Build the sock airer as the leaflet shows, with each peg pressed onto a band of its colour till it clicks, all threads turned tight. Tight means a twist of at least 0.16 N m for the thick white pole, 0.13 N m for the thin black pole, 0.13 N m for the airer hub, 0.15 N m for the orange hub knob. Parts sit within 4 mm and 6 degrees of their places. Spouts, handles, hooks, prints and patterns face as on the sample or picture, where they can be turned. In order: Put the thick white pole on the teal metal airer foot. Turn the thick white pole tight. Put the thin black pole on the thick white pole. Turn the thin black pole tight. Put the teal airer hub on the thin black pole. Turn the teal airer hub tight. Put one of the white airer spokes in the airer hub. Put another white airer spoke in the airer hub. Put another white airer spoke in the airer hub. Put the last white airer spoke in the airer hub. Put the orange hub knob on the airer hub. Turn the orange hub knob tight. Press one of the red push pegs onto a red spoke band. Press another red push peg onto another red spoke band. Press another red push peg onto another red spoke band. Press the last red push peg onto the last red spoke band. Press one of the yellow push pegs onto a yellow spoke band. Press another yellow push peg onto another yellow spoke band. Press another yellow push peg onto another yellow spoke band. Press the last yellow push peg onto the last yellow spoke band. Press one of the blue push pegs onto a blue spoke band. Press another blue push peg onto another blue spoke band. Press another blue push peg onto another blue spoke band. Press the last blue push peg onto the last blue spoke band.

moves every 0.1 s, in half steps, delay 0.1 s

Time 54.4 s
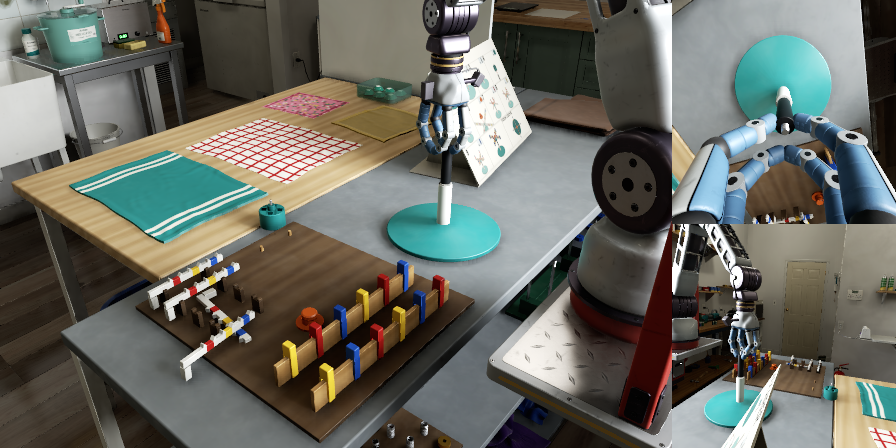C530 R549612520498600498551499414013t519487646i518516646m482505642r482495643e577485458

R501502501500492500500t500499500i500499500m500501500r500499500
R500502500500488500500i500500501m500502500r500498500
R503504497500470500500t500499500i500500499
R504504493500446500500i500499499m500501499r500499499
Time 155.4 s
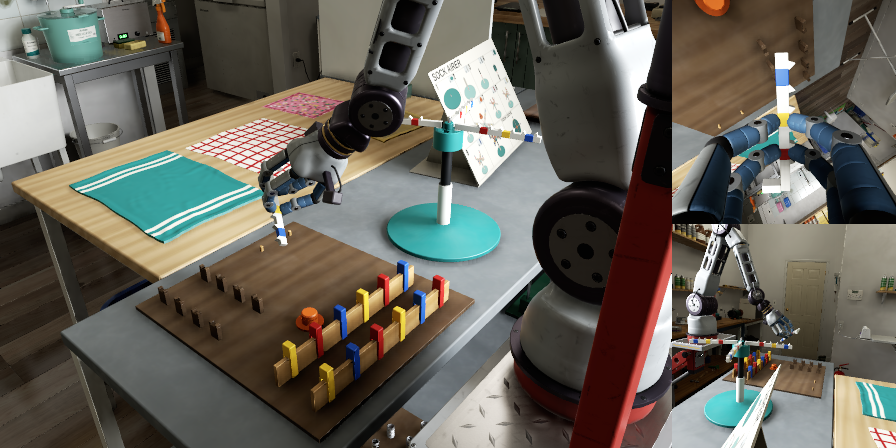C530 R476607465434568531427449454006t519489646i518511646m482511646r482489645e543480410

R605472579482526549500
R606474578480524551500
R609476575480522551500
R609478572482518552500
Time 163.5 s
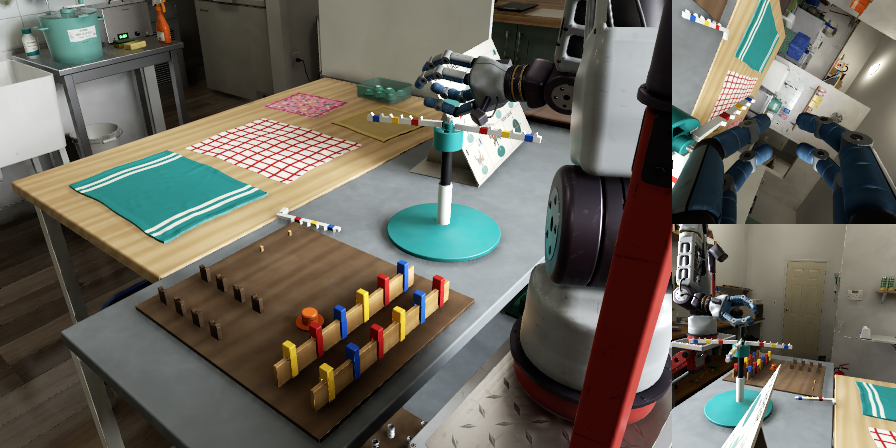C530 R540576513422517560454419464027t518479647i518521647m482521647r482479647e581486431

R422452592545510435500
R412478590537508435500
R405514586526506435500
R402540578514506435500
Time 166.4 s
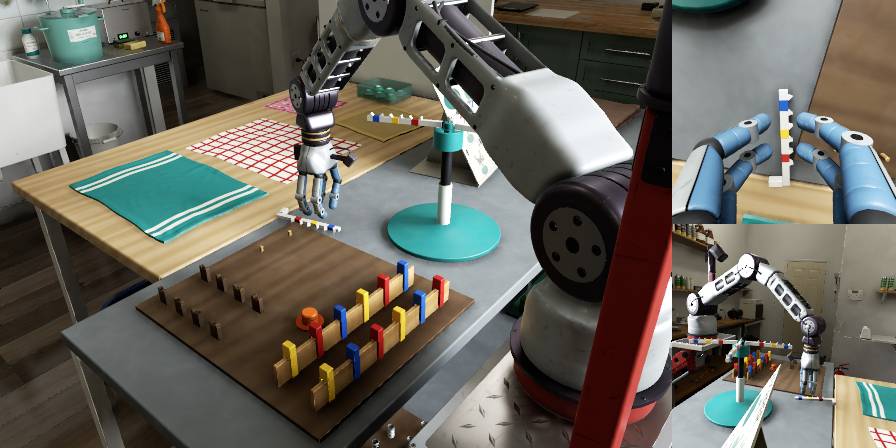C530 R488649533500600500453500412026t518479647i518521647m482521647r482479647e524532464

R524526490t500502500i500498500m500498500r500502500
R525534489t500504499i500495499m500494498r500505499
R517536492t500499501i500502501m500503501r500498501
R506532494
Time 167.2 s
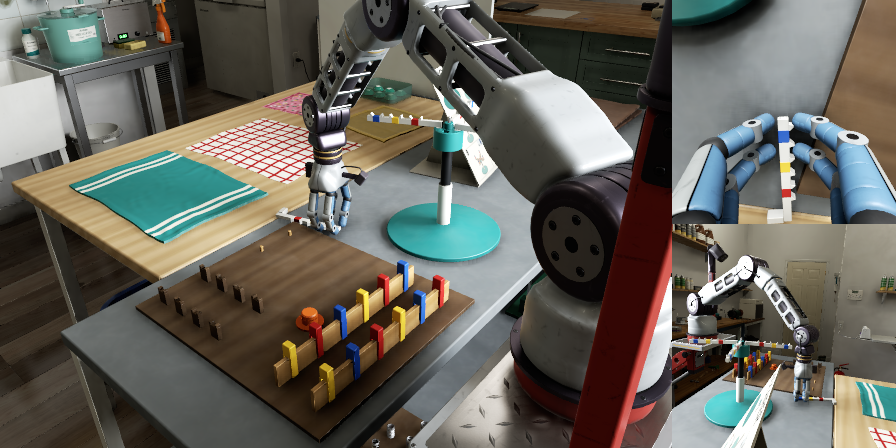C530 R493658530500600500453500412019t518483647i518517646m482517647r482483646e525534466

Rt500502500i500499500m500498500r500501500
R500500500500498500500t500506500i500495500m500495500r500504500
R500500500501496499500m500495500
R500500500501498499500i500495500m500495500r500505500
R500500500500502500500t500506497i500493497m500492496r500507497
R500502500t500516492i500478489m500477488r500522489
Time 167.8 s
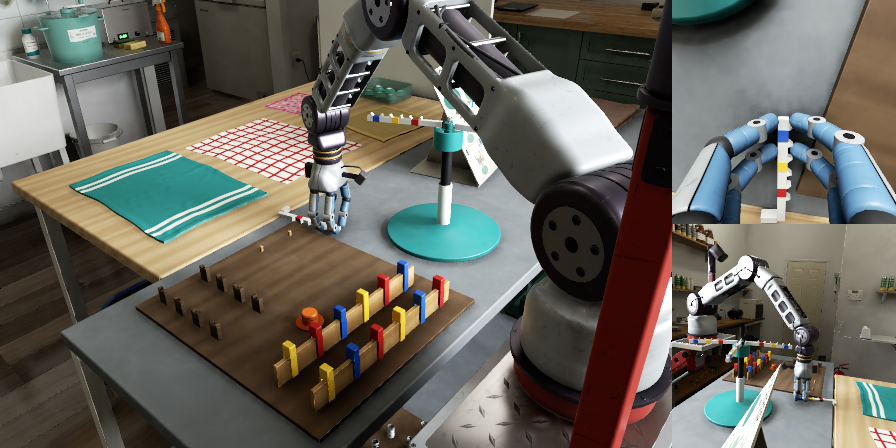C530 R493658530500600500454500411011t519487647i518514647m482514647r482485647e525534466

R500502500500498500500t500523487i500469482m500468481r500531482
R500500500500498500500t500519490i500473485m500474486r500526486
R500500500500504500500i500475486m500478489r500524487
R499492499500512500500t500512493i500478488r500521489
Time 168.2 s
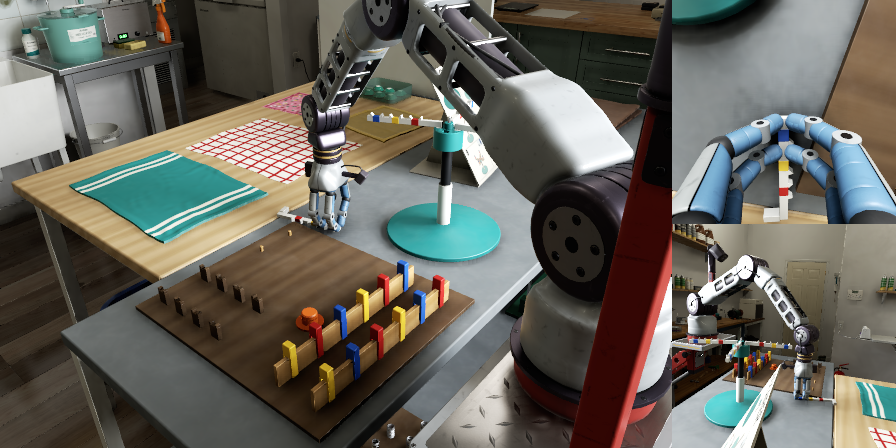C530 R493658530500600500454500411000t519494644i518509645m482508644r482491644e525534466

R499478499500522500500t500513493
R494474497500534500500t500510495i500482491m500483491r500517492
R492480494497544500500t500506497i500488494m500489494r500512494
R489490492497548500500i500489495m500490495r500511495
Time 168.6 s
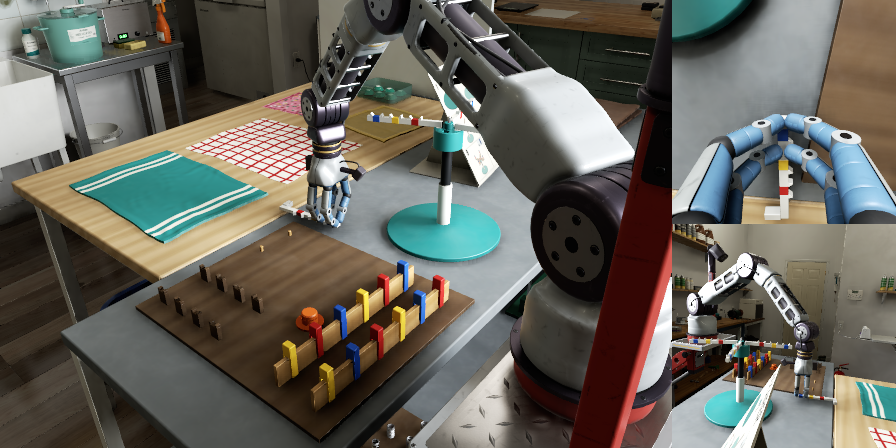C530 R493654530500600500441500419000t519494644i518509645m482507644r482490644e526532465

R487494493497548500500t500507497i500487494m500488494r500513494
R486500491497548500500t500508496i500486493m500487493r500515493
R487500493497548500500i500485493m500486493
R487500493499548499500t500505498i500491496m500492497r500510496
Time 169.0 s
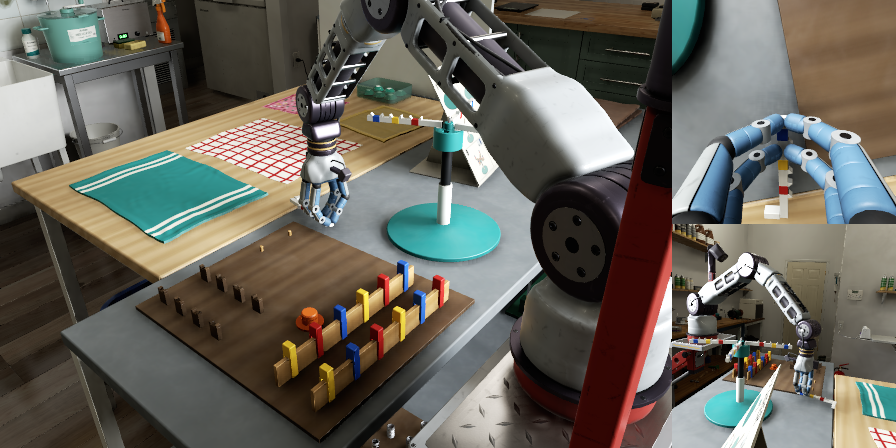C530 R490653528499600498417499444000t519493644i518508645m482507644r482490645e524531464

R487500493497550497500i500492496r500509496
R486500491496550499500t500504498m500493497
R486500491497548500500t500505498i500491496m500492496r500510496
R487500490499548499500
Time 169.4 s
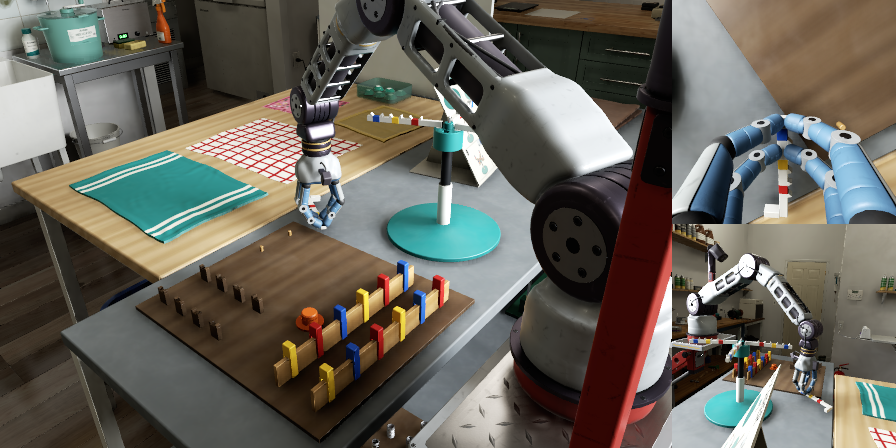C530 R487653527500600496403499478000t519493645i518508645m482507644r482490645e523532464

R487500490497548497500
R489506492497540497500
R492514494499530499500
R496516499500516500500t500504498i500492497m500493497r500509496
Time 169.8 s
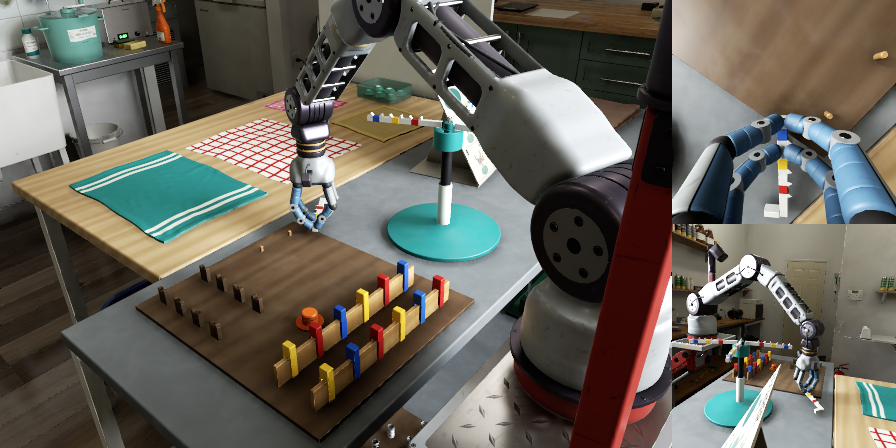C530 R484653525499600495401500511000t519493645i518508645m482507644r482490645e521533463

R500512500500506500500i500493497m500494497r500508496
R500508500t500502499i500496498m500496498r500505498
Rt500501500i500497498m500498499r500503499
Rt500502499i500495497m500496498r500505498
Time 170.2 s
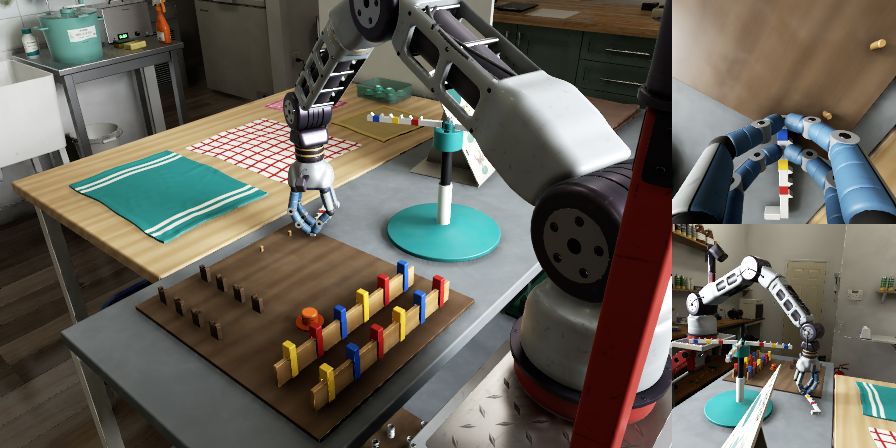C530 R484655525499600495402500518000t519493645i518509645m482507644r482490645e521534464

Rt500503498i500493496m500493497r500507496
Rt500504498i500492496r500508496
R500504500t500499500i500497498m500498499r500504498
R500502500t500492502i500506501m500507502r500495501
R500500500499498501500t500486502i500512502m500513503r500489502
Rt500485502i500513502m500515503r500488502
Rt500488501m500509501
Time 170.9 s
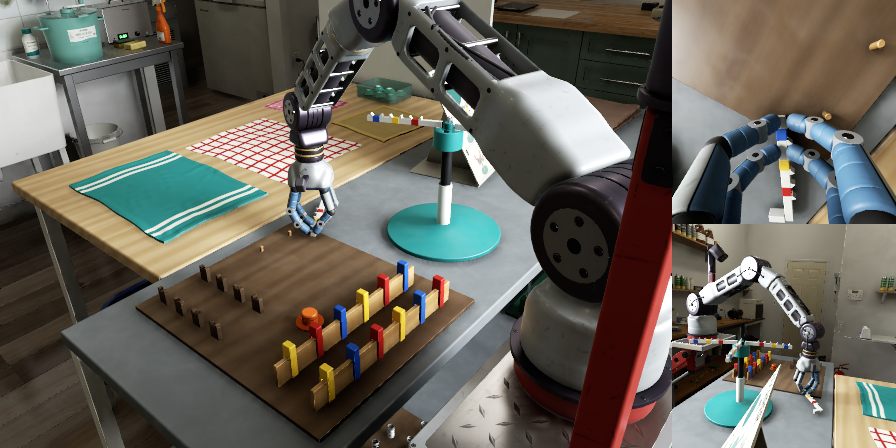C530 R484655525499600495402500518011t519487645i518513645m482513645r482486645e521534464

R501498501t500495501
R503484511500502500500t500500501i500501500
R506472525t500502500
R510476544
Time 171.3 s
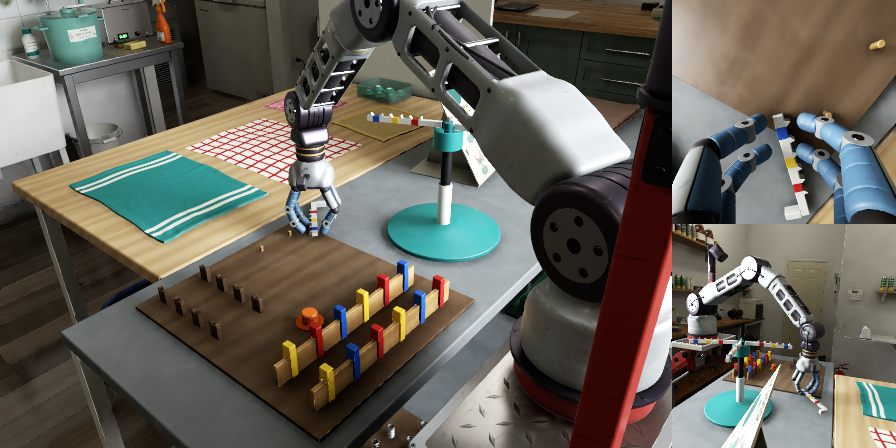C530 R484654525499600494402500518030t519476647i518522647m482521646r482478646e521534464

R513488558
R513498558
R511500548
R506500528
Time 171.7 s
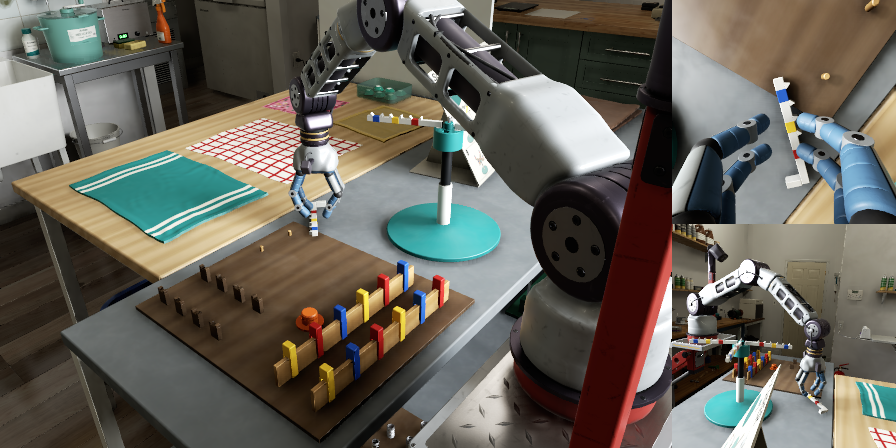C530 R487651536499600494402500519028t519478646i518522647m482521646r482478646e524539468

hold
hold
hold
R494504500503490500500t500503500i500497500m500497500r500503500
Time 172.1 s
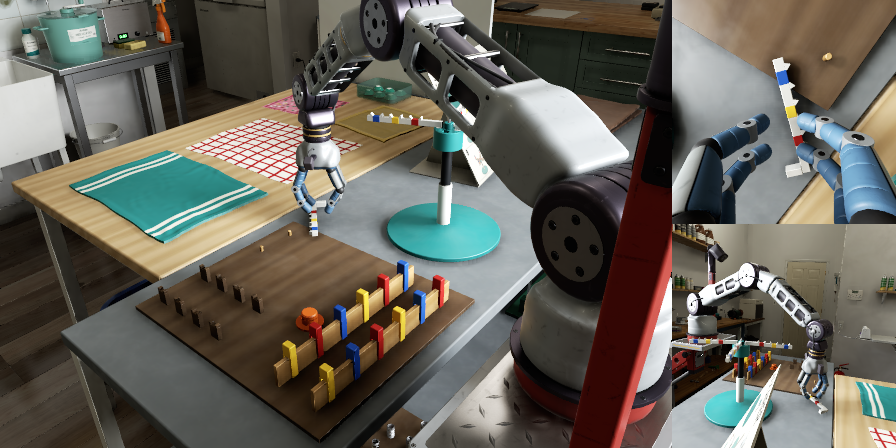C530 R487651540499600494402500518028t519478646i518522647m482521646r482478646e524542470

R487510501503478500500t500504500i500496500m500496500r500504500
R483520500504470499500t500501500i500499500m500499500r500501500
R483528500504468499500t500508497i500487496m500488496r500512496
R486530500503480500500t500501500i500499500m500499500r500501500
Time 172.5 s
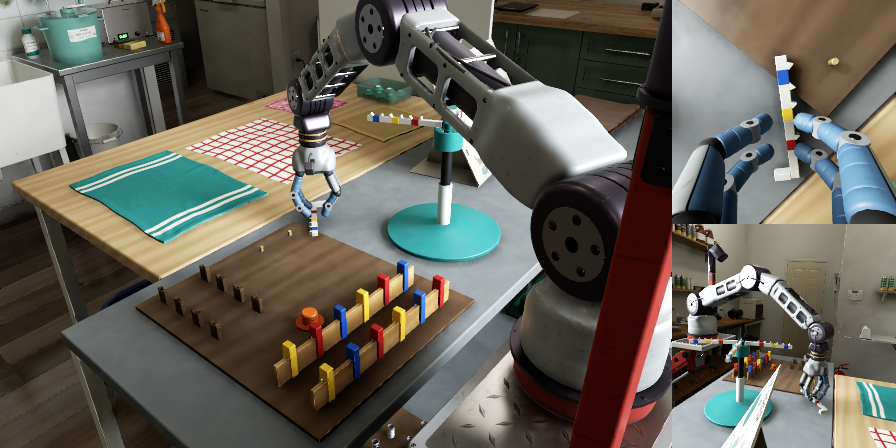C530 R485654540500600497400500502022t519481646i518519646m482519646r482481646e523544469

R496530501t500504499i500495499m500495499r500505499
R500518500500498500500t500498502i500504502m500504502r500496502
Ri500503501
Rt500498501
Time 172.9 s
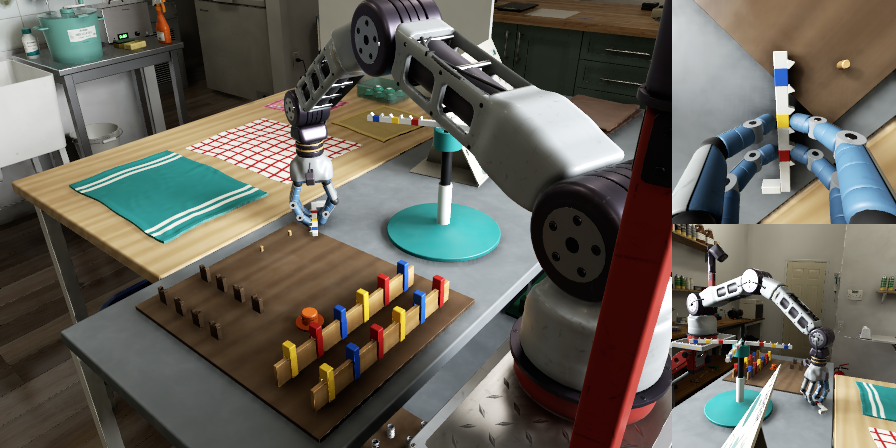C530 R484658540500600497400500496015t519484646i518515646m482514646r482485646e521547470

Rm500503501
Rt500502500i500499500m500501501r500500501
Rt500505500i500495500m500497501r500503501
R501502499500498500500t500505500r500504501
Rt500505500i500495500m500495500r500505500
R500502500499502501500t500506498i500493497m500492497r500508497
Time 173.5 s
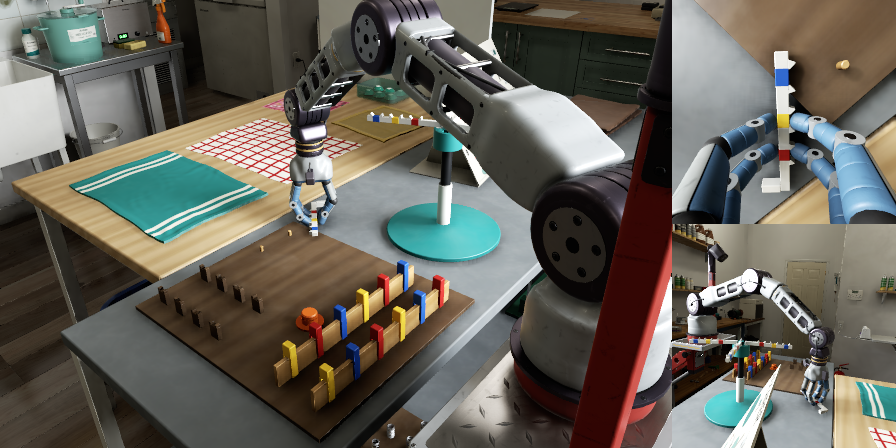C530 R484658540500600498400500495011t519487647i518514647m482514647r482486647e521547470

R500504500499500501500t500516492i500478489m500478489r500522489
Rt500523487i500468481m500468481r500531481
R500502500500500500500t500520489i500472484m500473485r500527485
R500500500500502500500t500518490i500473485r500526486
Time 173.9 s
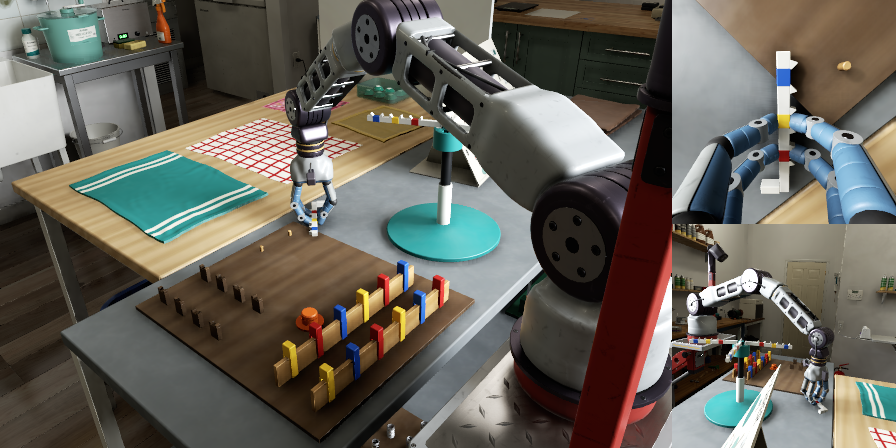C530 R484658540500600497400500495006t519490646i518512646m482511645r482489645e521547470

R500500500500500500500t500519490i500472484m500473485
R500498500500498500500i500471483m500472484r500527485
R500482500
R500460500504500501500
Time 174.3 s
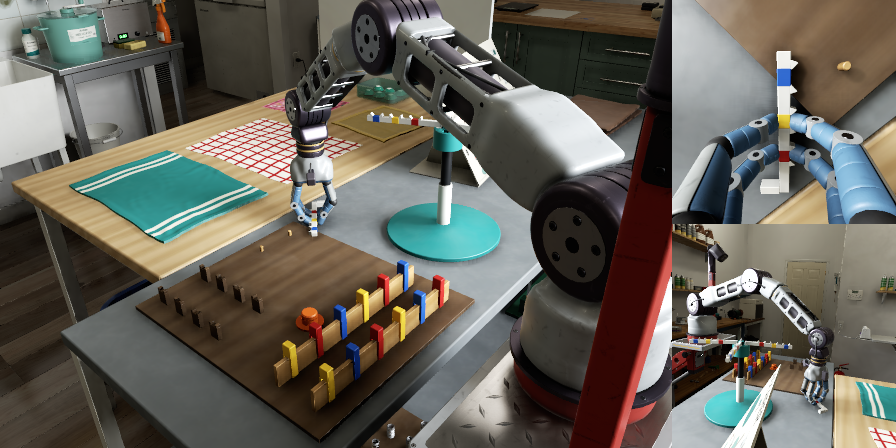C530 R484658540500600497400500495006t519490646i518512645m482511645r482489645e521546470

R501428499518500501500
R504404496533500501500t500520489r500528485
R510384490544500504500
R516378487549500510500
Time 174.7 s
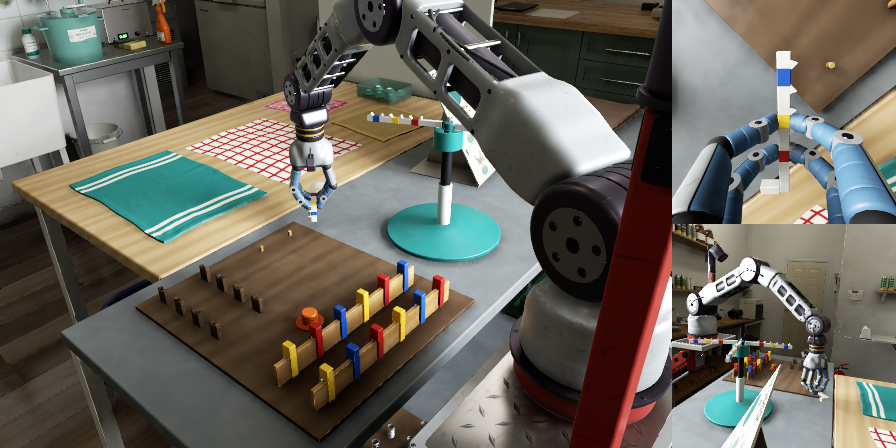C530 R484645540499600510400499494006t519490646i518512645m482511645r482489645e523532464

R524376482552498518500
R534380477551496526500
R542388472547494535500
R551394469541492544500
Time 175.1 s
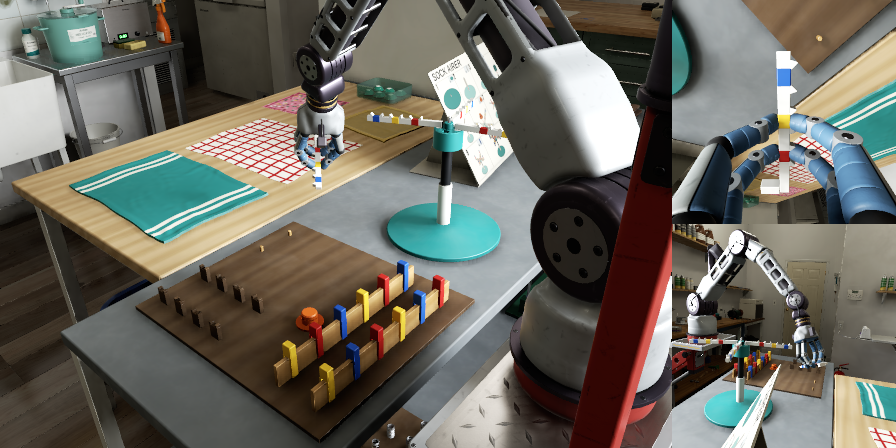C530 R489619537487588545401490491006t519490646i518512645m482511645r482489645e532503446

R562402463534492551500
R572410456525490557500
R579424446514488562500
R591436444506490565500
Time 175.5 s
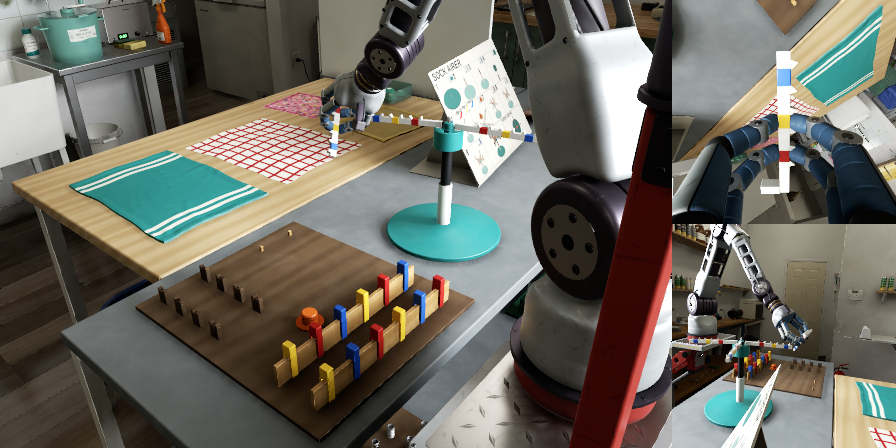C530 R500597530456564563411459479006t519490646i518512645m482511645r482489645e550487431

R598452439497490568500
R603468436489490568500
R608488435479490566500
R609506436473492566500
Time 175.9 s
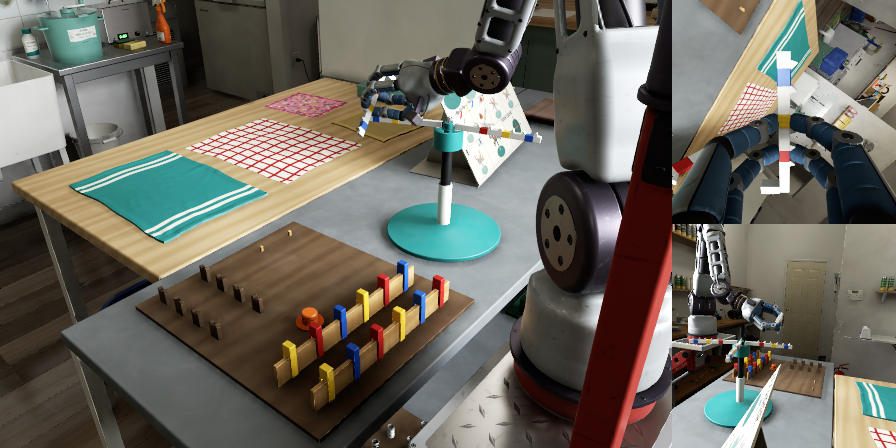C530 R519585516427536559441423475006t519490646i518512645m482511645r482489645e567484427

R600528442467494564500
R588544449465494558500
R558548468472494542500
R531542486482496527500
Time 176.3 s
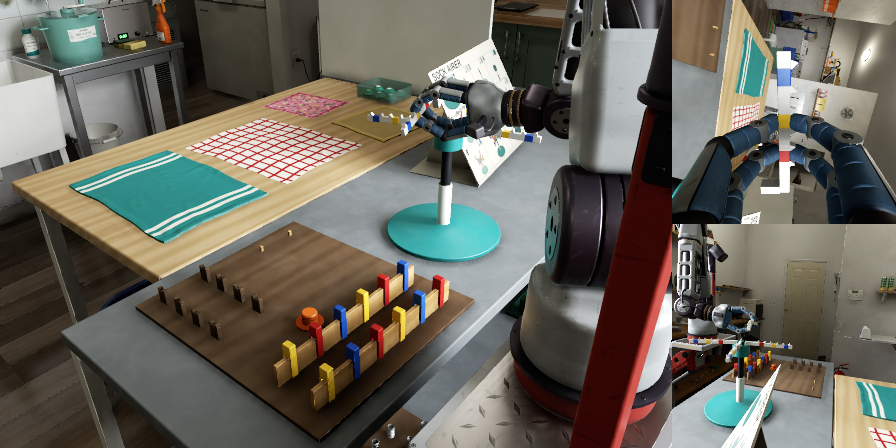C530 R539588502414512549483402494006t519490646i518512645m482511645r482489645e585492440

R510528499491496514500
hold
hold
hold
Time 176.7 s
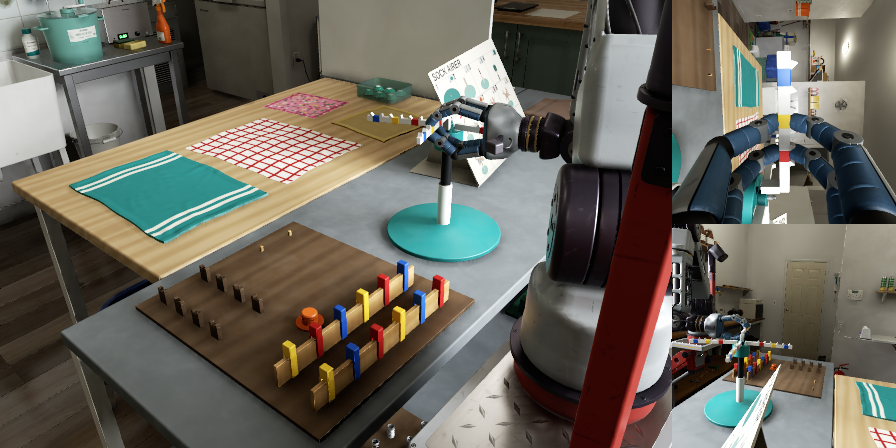C530 R543593500411504546496400502006t519490646i518512645m482511645r482489645e591500448

hold
hold
R501504504503500503500
R501508507506500503500
R501510507506500503500
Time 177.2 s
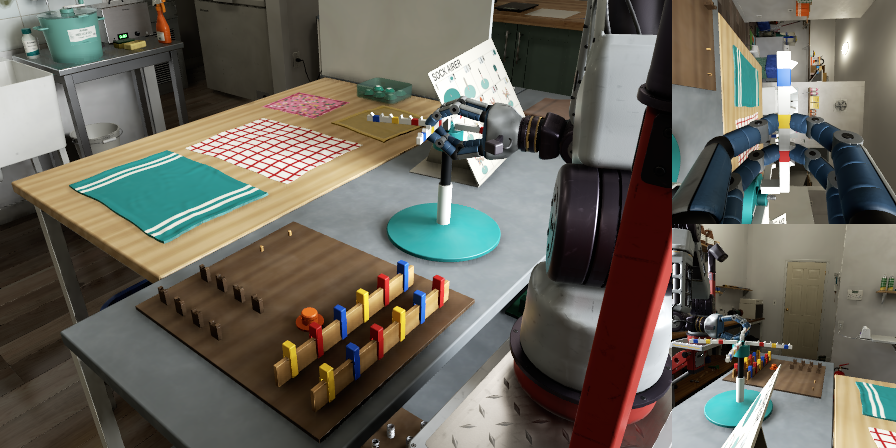C530 R543594500411503546497400501006t519490646i518512645m482511645r482489645e591500449

R500508503i500470483r500527485
R500504500501500501500
R500502500
hold
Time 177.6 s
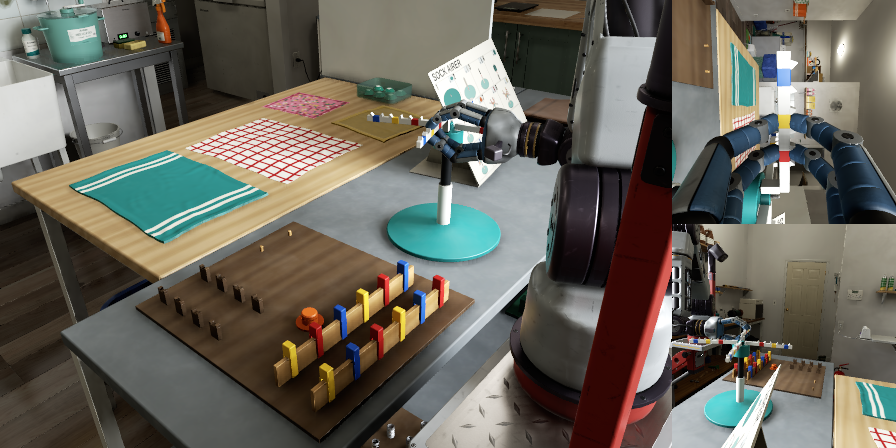C530 R543595501411501546498400498006t519490646i518511645m482511645r482489645e592503451

hold
hold
R499502499
R499504499
R500506500
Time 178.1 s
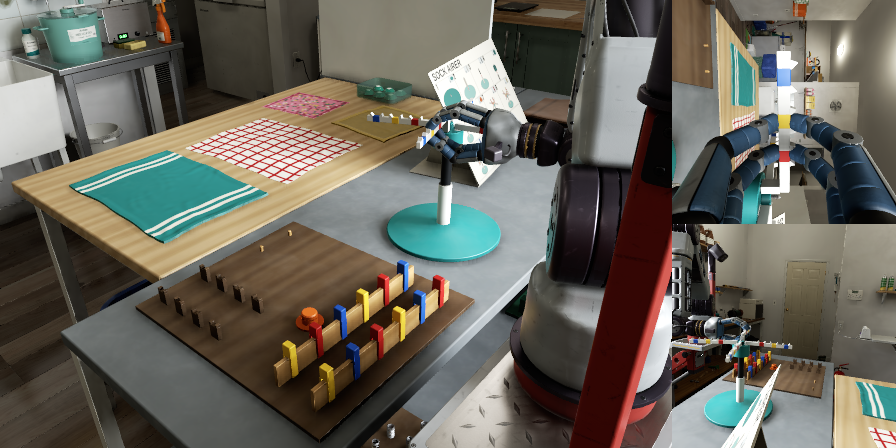C530 R543595501411501546499400498006t519490646i518511645m482511645r482489645e592503452

R500506500
R500506500
R500506500
R500510500
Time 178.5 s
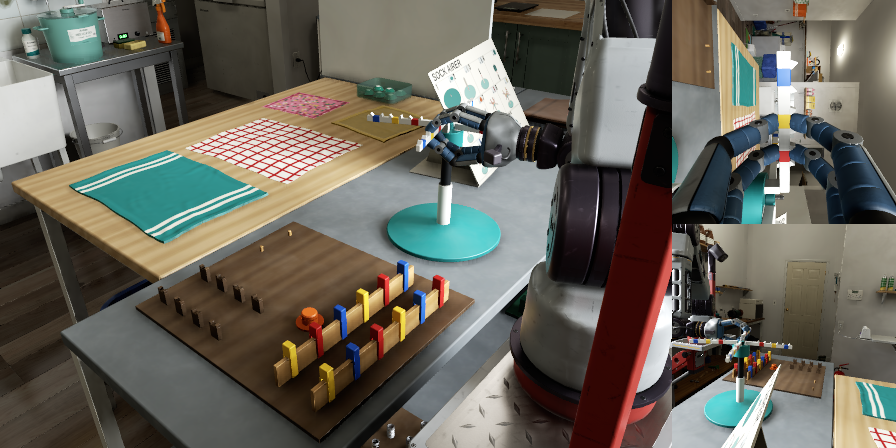C530 R543597501411500546499400498006t519490646i518511645m482511645r482489645e592504453

R500512500
R500512500
R500512500
R500512500
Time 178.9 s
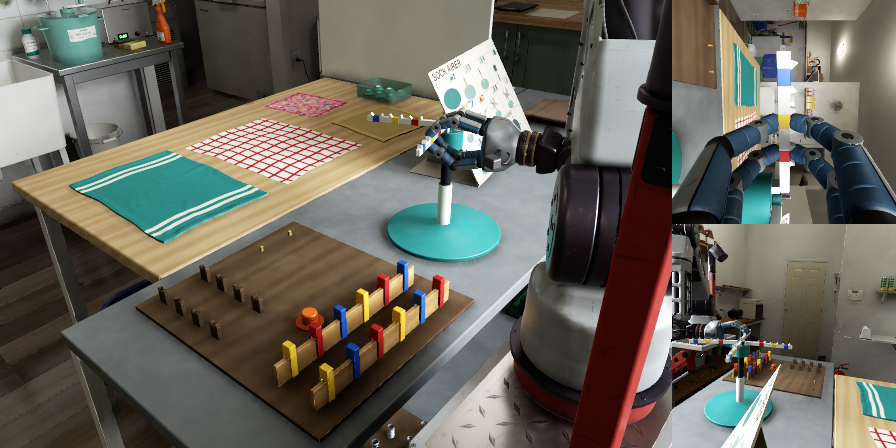C530 R543599501411500546499400498006t519490646i518511645m482511645r482489645e593506454

R500510500
R500508500
R500508500
hold
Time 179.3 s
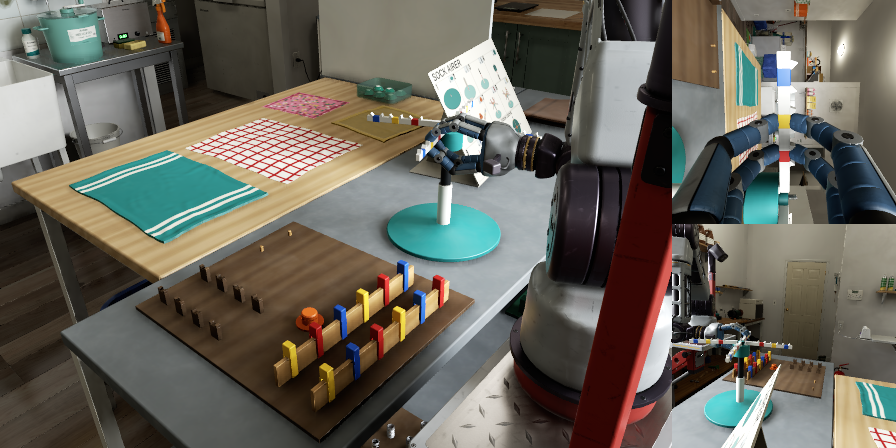C530 R543601501411500546499400498006t519490646i518511645m482511645r482489645e593508456

Rm500472485r500526486
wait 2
Rt500511495i500484493m500485493r500514494
R500498500t500499500i500499500m500499500r500501500
R500498500501500499500i500501500m500501500r500499500
hold
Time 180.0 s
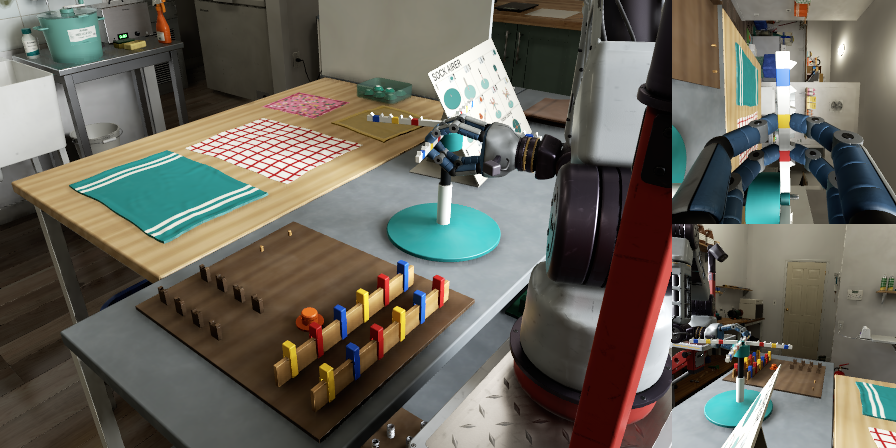C530 R543601501411501546498400498009t519488646i518513646m482512646r482488646e593508456

Rt500500499i500500499r500500499
R501500499499500501500t500499500i500500499m500501500
R508500494t500495500i500504500m500505500r500496500
R518500490t500490500i500510500m500510500r500490500
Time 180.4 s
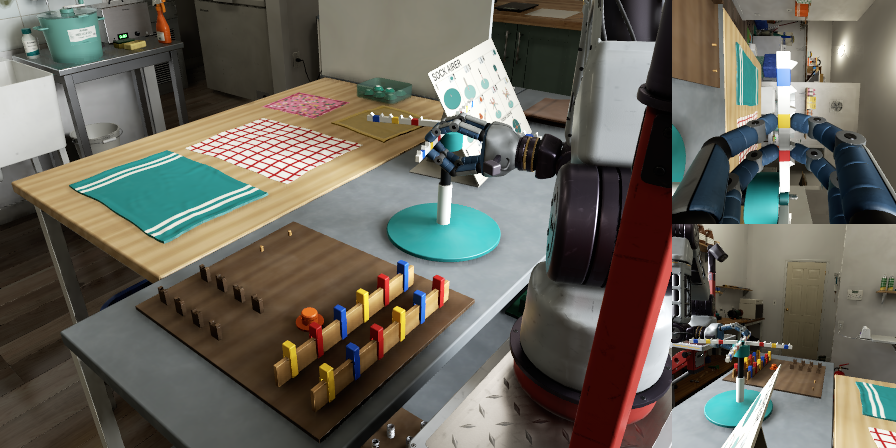C530 R543601501411501546498400498011t519487646i518514646m482513646r482487645e593508456

R533500484t500488500i500513501m500513500r500487501
R538498482t500488501i500513501m500513501r500487501
R533488484501500499500t500490501i500511501m500511501r500489501
R521474487506500497500
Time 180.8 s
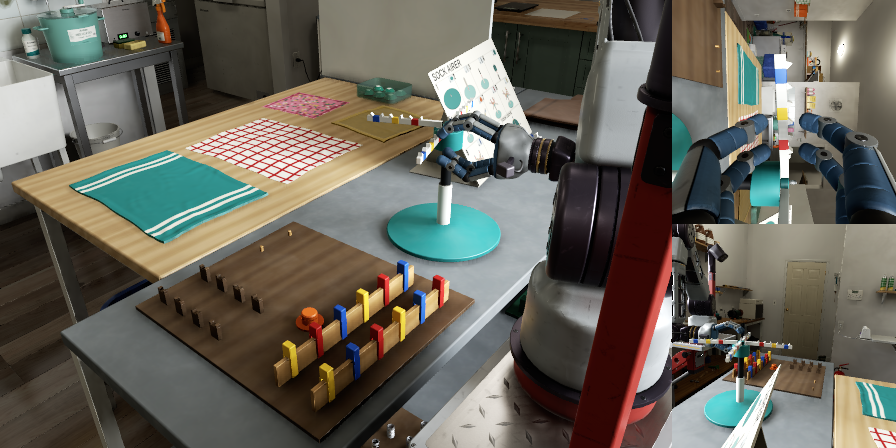C530 R549601498412500547498400498036t519474646i518526646m482526646r482475646e598508454

R507444493513498496500
R492416497520498492500
R470400504527498482500
R450400513531500472500
